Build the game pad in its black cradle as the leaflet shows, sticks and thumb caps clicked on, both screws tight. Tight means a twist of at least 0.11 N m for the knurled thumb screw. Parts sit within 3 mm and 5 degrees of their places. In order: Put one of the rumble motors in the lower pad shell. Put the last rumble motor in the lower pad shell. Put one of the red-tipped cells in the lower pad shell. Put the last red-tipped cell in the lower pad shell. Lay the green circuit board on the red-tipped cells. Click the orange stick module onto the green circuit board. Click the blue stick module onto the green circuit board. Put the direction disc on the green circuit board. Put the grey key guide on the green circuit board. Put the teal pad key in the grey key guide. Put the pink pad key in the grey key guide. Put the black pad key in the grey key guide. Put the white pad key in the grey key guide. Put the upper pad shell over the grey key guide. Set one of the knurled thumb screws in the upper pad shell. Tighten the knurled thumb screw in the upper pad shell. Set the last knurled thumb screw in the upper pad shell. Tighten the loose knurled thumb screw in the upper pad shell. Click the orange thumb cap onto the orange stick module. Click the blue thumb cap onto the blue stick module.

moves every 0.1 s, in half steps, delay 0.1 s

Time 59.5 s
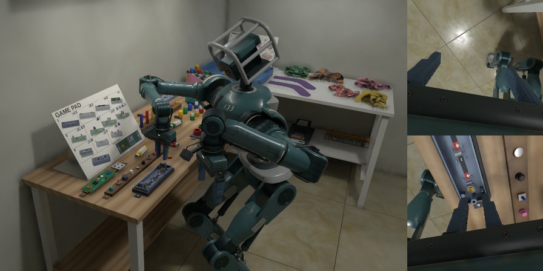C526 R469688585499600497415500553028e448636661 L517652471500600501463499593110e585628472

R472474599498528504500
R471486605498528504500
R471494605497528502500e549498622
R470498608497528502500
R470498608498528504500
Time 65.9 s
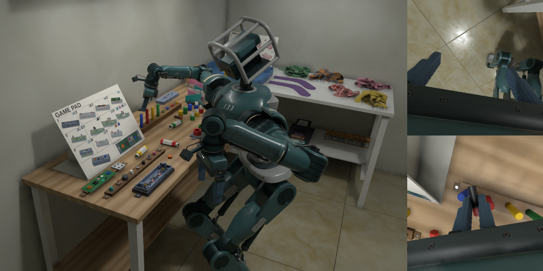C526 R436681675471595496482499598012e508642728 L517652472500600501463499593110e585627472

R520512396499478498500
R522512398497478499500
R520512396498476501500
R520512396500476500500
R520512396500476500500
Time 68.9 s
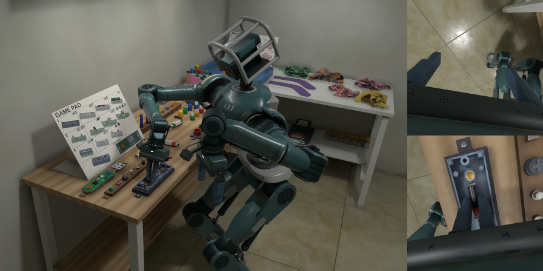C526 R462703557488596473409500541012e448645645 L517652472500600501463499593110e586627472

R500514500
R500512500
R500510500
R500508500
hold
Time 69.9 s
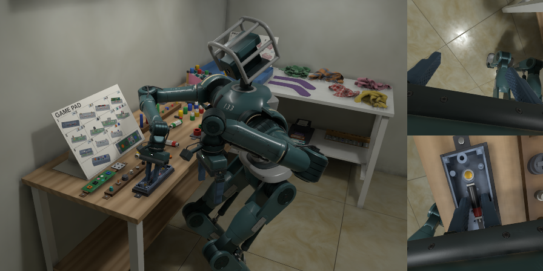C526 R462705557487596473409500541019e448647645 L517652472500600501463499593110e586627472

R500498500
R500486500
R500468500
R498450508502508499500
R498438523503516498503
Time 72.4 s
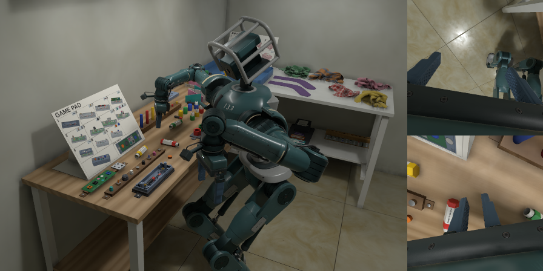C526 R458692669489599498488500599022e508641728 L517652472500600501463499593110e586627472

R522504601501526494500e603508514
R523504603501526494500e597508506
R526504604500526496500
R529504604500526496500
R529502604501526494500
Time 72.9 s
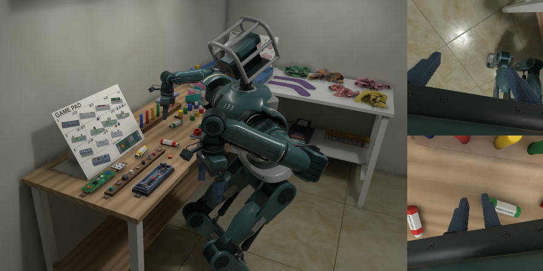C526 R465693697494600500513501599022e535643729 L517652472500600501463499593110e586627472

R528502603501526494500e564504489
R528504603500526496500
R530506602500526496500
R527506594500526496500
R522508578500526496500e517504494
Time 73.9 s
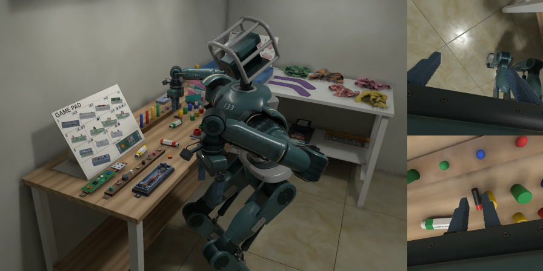C526 R473697729500600500544500590022e549643726 L517652471500600501463499593110e585628472

hold
R496502500
R494506501500498500500
R494518501
R497528499
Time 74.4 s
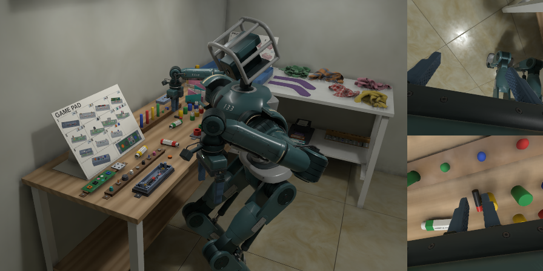C526 R472699729500600500544500590022e548643726 L517652472500600501463499593110e585627472

R500532500
R500530500
R500526500
R500524500
R500518500e502512499
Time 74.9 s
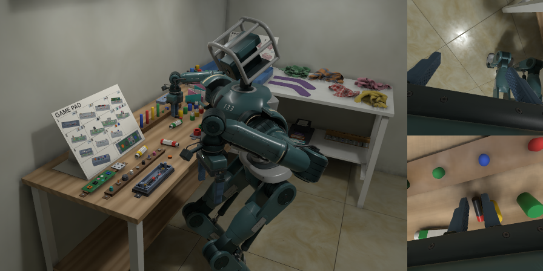C526 R472706729500600500544500590022e548644727 L517652472500600501463499593110e585627472

R500514500e502512499
Re500502500
R500502500
hold
R500500500500500500485
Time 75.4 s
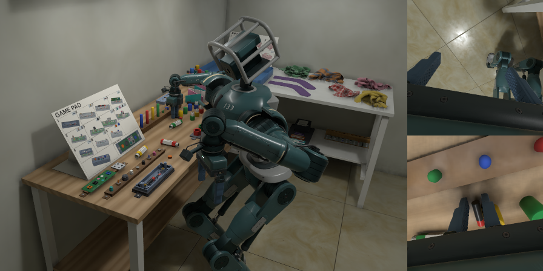C526 R472708729500600500544500590022e548645727 L517652472500600501463499593110e586627472

R500500500
hold
hold
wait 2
R498498492
R493496485
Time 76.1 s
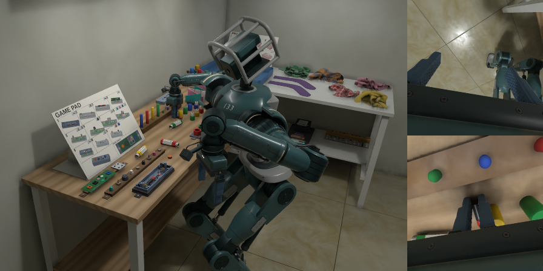C526 R472708728500600500544500590012e548645727 L517652472500600501463499593110e586627472

R489496479
R489498474
R491502477
R493504485
hold
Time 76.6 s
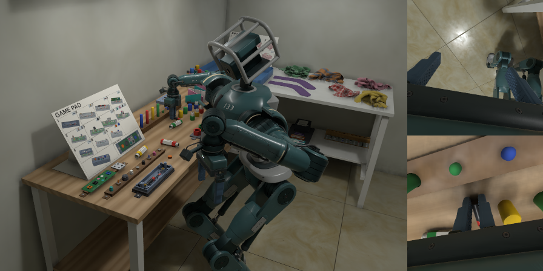C526 R470708723500600500544500590012e545644727 L517652472500600501463499593110e586627472

R499500498500500500510
R500500500
hold
hold
R502500499
R513500494
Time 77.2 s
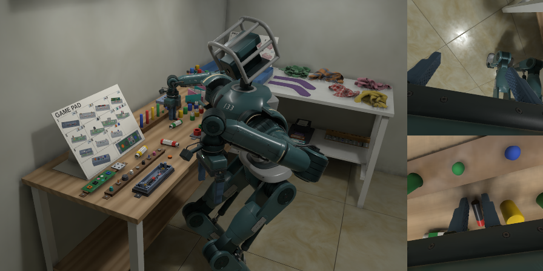C526 R470708723500600500544500590022e545644727 L517652472500600501463499593110e586627472

R523500488
R525500487
R520500490e519506493
R513500494
R507500496
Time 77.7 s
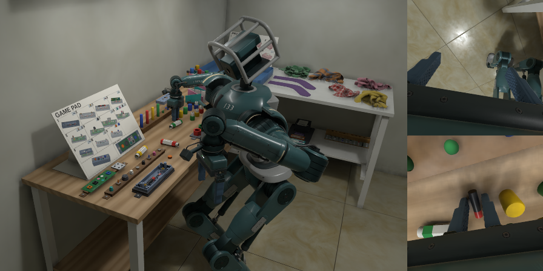C526 R475708721500600500544500590022e550645726 L517651472500600501463499593110e586627472

hold
hold
R500500500500500500485
hold
hold
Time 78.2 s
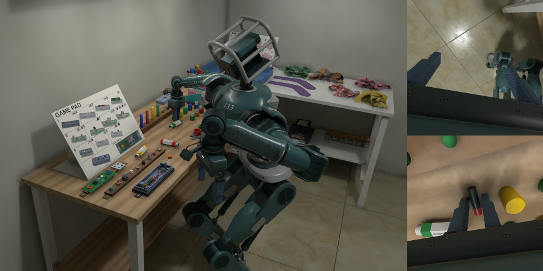C526 R475708720500600500544500590015e551645726 L517652472500600501463499593110e586627472

hold
hold
hold
R500484500500492500500
R498464497500484500500
R494442487500478500500
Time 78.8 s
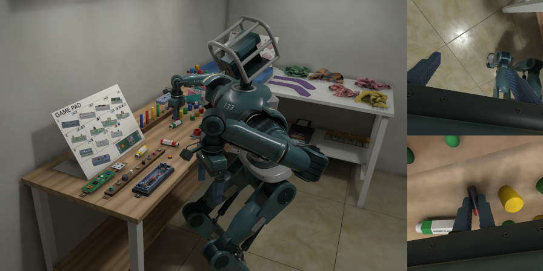C526 R475704720500600500538500592012e551644726 L517652472500600501463499593110e586627472

R487428475500472500500e487494506
R477432458500470500500e471498511
R469448442500472500500e450496514
R458470425500472500500e435496516
R455486412499472498500e422496518
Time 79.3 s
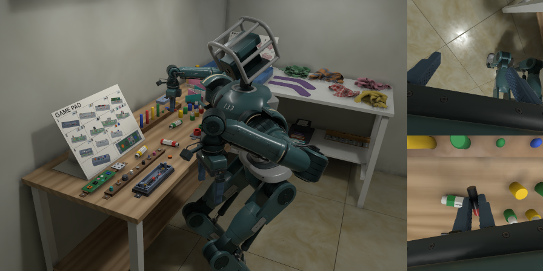C526 R468689707500600500513500599012e541642728 L517652471500600501463499593110e585627472

R459496403500472500500e412494510
R467504396500472500500e410498506
R473504392498472501500e407498501
R484504390498472501500e405498495
R490504389500472500500e400498486
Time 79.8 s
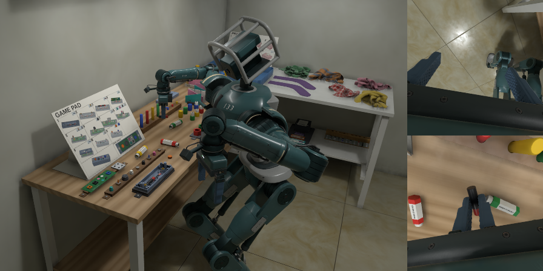C526 R460690675500600500484500599012e516641729 L517652472500600501463499593110e586627472

R493504389500472500500
R496504390500472500500
R501504391500472500500
R503504390500472500500
R505504389498472501500
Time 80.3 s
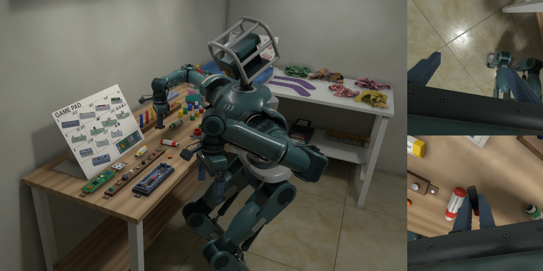C526 R460691645500600501459499591012e485641719 L517652472500600500463499593110e585627472

R505504389498472501500e392496421
R507504390499472498500e397494409
R507504390500472500500e408498399
R509506389500472500500e418502393
R509504389498472501500e431502388
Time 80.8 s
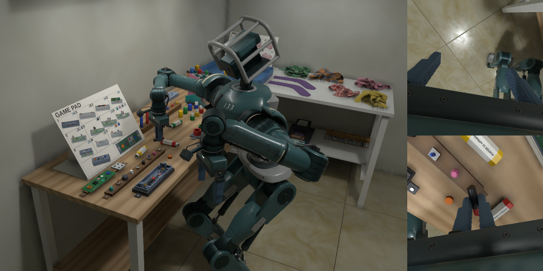C526 R463692618500600501439499579012e459641693 L517652472500600501463499593110e586627472

R509504389498472501500e445498384
R509504389500472500500
R509504389500472500500
R509506389497472499500
R508510392497472499500
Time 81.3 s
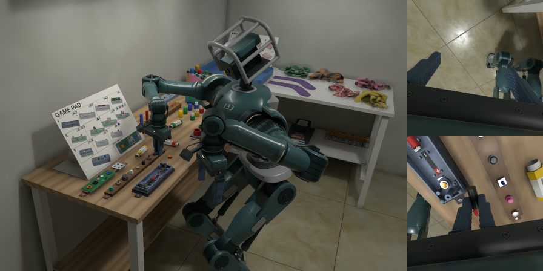C526 R466694587500600501420500560012e448641661 L517652471500600500463499593110e586627472

R507522401498470501500
R505532420498472501500
R502534454500480500500
R499530484500486500500
R499518498
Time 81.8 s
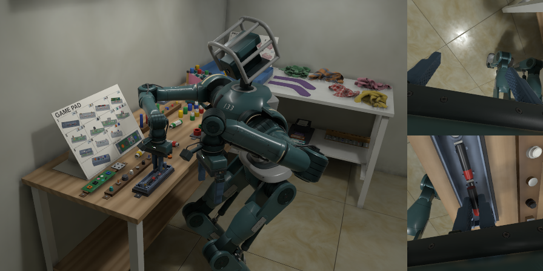C526 R468701570500600501409500542012e448645643 L517652471500600501463499593110e586627472

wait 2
R500500500
hold
R500502500
R500506500
R500510500
R500514500
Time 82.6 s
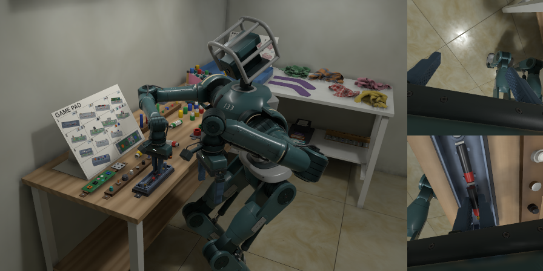C526 R468703570500600500409500541012e448646643 L517652472500600501463499593110e586627472

R500514500
R500512500
R500508500
R500506500
R500504500
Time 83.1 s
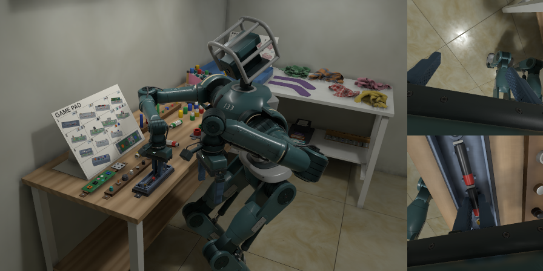C526 R468706570500600500409500541012e448647643 L517652472500600501463499593110e586627472

hold
hold
R500500500500500500510
R500500500500500500507
hold
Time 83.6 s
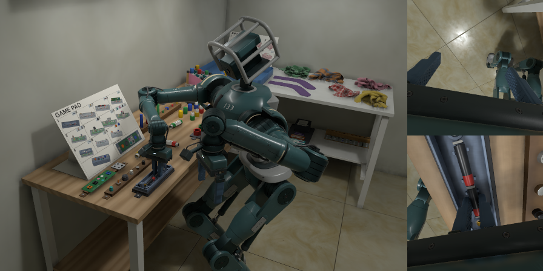C526 R468706570500600500409500541019e448647643 L517652472500600501463499593110e586627472

hold
R500498500
R500486500
R500468500
R500438500
R500420500
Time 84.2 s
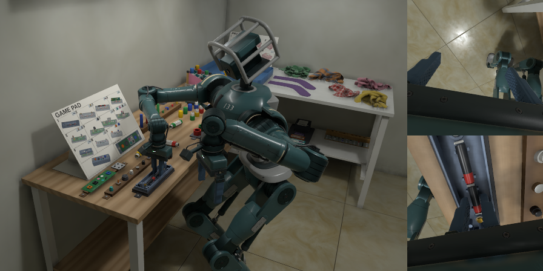C526 R468701570500600500409500541019e448644643 L517652472500600501463499593110e586627472

R500444500
hold
R500500500
hold
hold
hold
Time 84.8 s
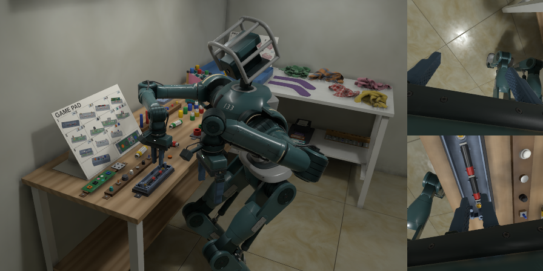C526 R468692570500600500409500541019e448640643 L517652472500600501463499593110e586627472

hold
hold
R500502500
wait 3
B500502500
B501507500
B504513500
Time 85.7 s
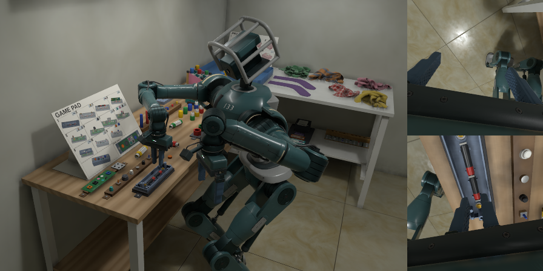C526 R468692570500600500409500541019e448640642 L517651471500600500463499593110e586627471

B506520500
R499500498 B508526500
B509531500
B510533500
B510534500
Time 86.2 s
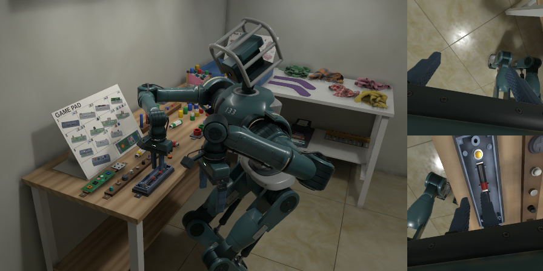C526 R469692554500600500409500541019e450640627 L518652456500600501463499593110e587627456

B510533500
B509531501
B508527501
B507523500
B505516500
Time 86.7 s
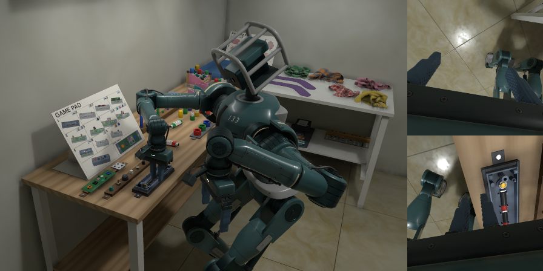C526 R471692538500600500409500541019e451640611 L520652439500600501463499593110e589627439

B503509500
hold
hold
hold
hold
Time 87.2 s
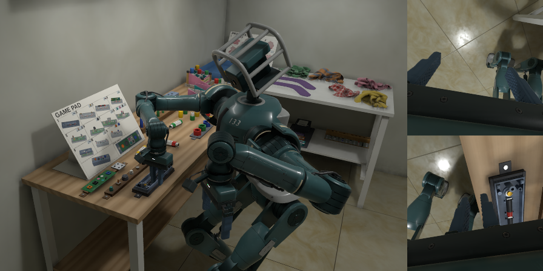C526 R471692535500600500409500541019e451640608 L520652437500600501463499593110e589627437

hold
R486500504500484500508
R469502507499468498500
R443504514499454498500
R423504519500444500500
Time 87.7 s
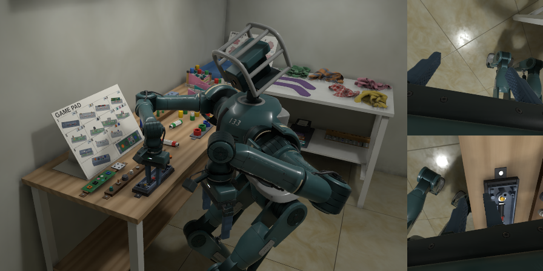C526 R462692537500600500401500516027e451641612 L520652437500600501463499593110e589627437

R409504523500440500500
R404504526500440500500
R401504526500440500500
R401504526500438500500
R403504525500438500500
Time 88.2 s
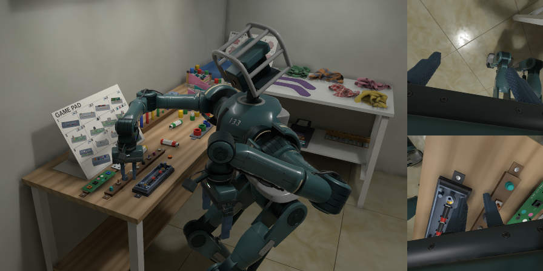C526 R436694544500600501408501461027e451641618 L520652437500600501463499593110e589627437

R400504524498440501500
R400506524498440501500
R404512524498438501500
R418522520500438500500
R437532515500442500500
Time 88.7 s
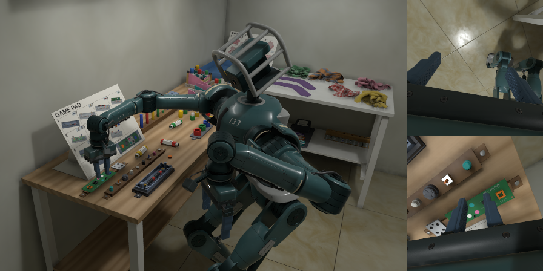C526 R411698550501600500442501418027e451642615 L520652437500600501463499593110e589627437

R465534508499454503500
R487528501499468503500
R497514499500484500500
hold
hold
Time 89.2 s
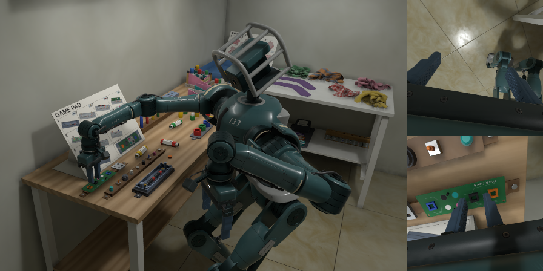C526 R408703551501600500459500409027e451645613 L520652437500600501463499593110e589627437

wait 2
R501508502
R502516503501500502500
R500518504
R499512503
R500506500
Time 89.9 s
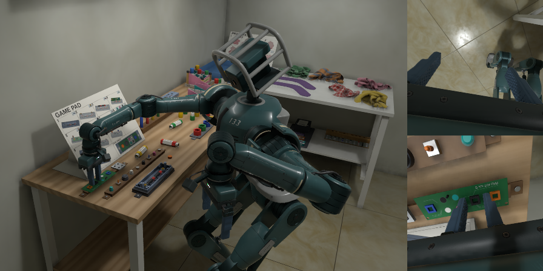C526 R408705551500600501459500409027e451646613 L520652437500600501463499593110e589627437

hold
R500500500498500501481
R500500500
R500500500500500500500
hold
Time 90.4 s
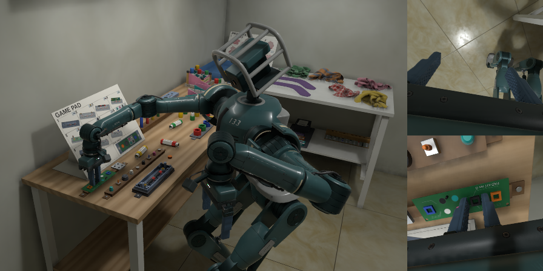C526 R408706551499600500459500409016e451647614 L520652437500600501463499593110e589627437

hold
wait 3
R503488501
R506472501
R520454502
R538446505
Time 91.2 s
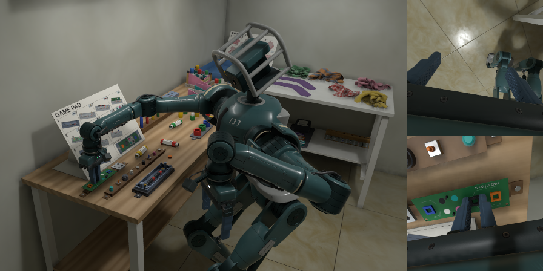C526 R409702551499600500459500409015e451644616 L520652437500600501463499593110e589627437

R558452507
R574464509
R586480510
R596490511501500497500
R602500513
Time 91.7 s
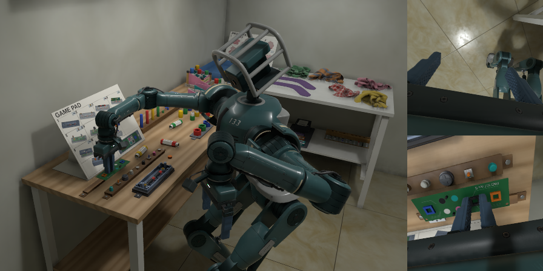C526 R428692554499600500459499409015e451641627 L520652437500600501463499593110e589627437

R602504513e503500531
R599506512e506494525
R598508510e502500518
R588510509
R571512508
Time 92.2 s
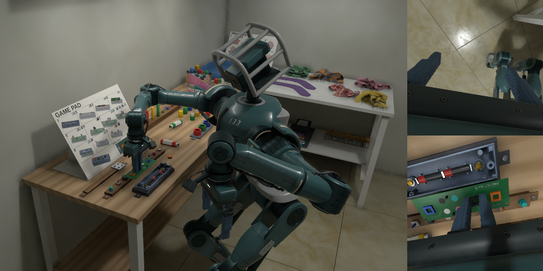C526 R454693557499600500459500409015e452641633 L520652437500600501463499593110e589627437

R544516506
R520518502
R507512500
hold
hold
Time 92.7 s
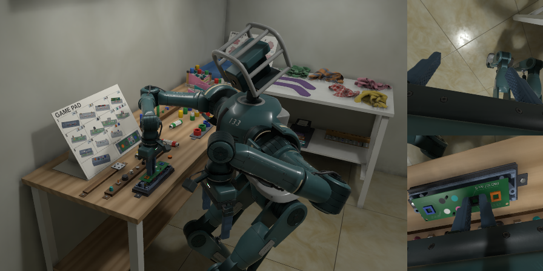C526 R462696558500600500459500409015e452643633 L520652437500600501463499593110e589627437

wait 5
R497510502
R497522502
R497524502
R498516501
R500512500
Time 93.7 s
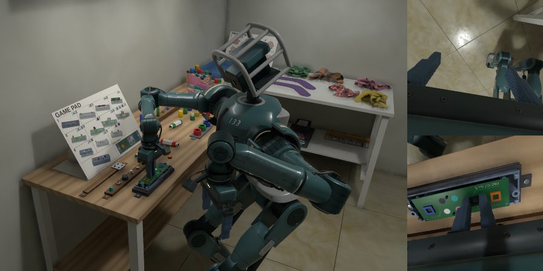C526 R462700559500600500459500409015e453645634 L520652437500600501463499593110e589627437

R500508500
R500504500
R500502500
hold
hold
R500502500502502499510
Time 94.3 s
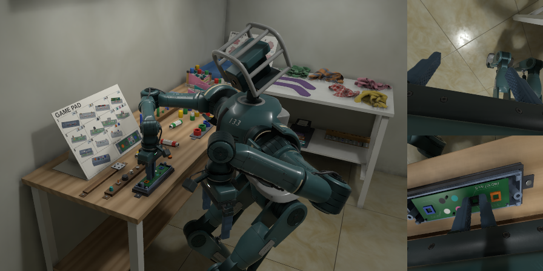C526 R462701558500600500459499409017e453645634 L520652437500600501463499593110e589627437

R500502500502502499508
hold
hold
R500494500
R500482500
R488472496500500500505
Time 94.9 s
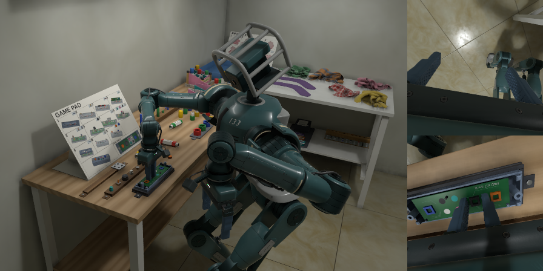C526 R462701559500600500458500409023e453645634 L520652437500600501463499593110e589627437

R468468489
R444474485
R422484480
R411496477
R410502476498498501500
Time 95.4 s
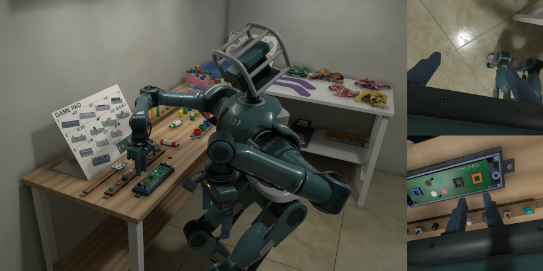C526 R446695554501600501458501409028e452642629 L520652437500600501463499593110e589627437

R416512479
R433524483
R458532488
R481528495
R494518499
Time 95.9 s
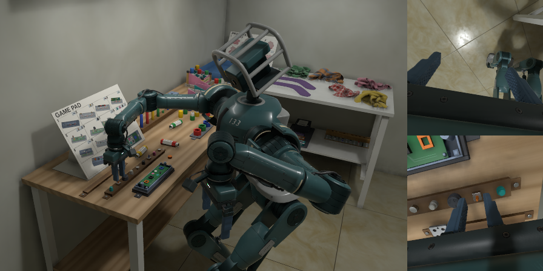C526 R431700550500600500459500409028e451645623 L520652437500600501463499593110e589627437

hold
hold
hold
R498508501
R499516503
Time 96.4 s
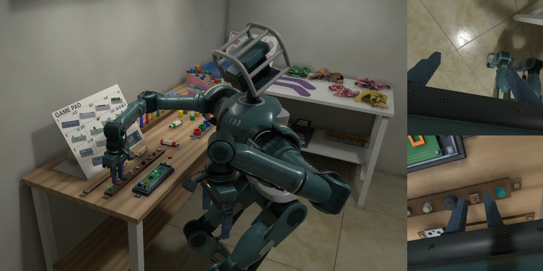C526 R431702550500600500459500409028e451645623 L520652437500600501463499593110e589627437

R501520502
R500516500
R500510500
hold
R500500500
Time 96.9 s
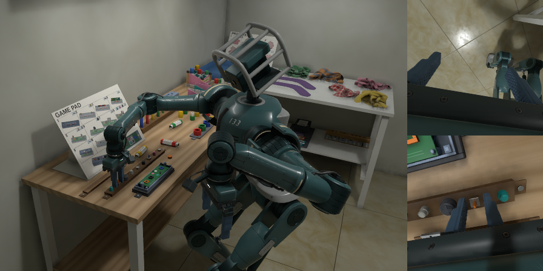C526 R431705550500600500459500409028e451647623 L520652437500600501463499593110e589627437

R500500500500500500472
hold
hold
hold
hold
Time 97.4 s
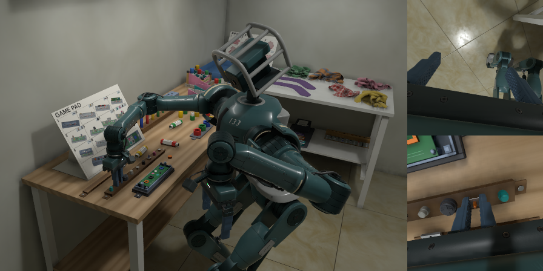C526 R431705550500600500459500409015e451647623 L520652437500600501463499593110e589627437

hold
R500484500
R504468500
R525452499
R549448500e499468510
R578462501
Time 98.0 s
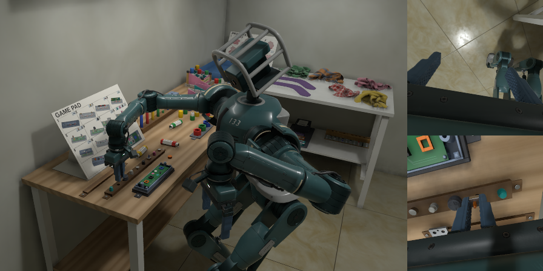C526 R438695550499600500459499409015e451642625 L520652437500600501463499593110e589627437

R598482503
R595502502502500499500
R581514502
R552524501
R523524500
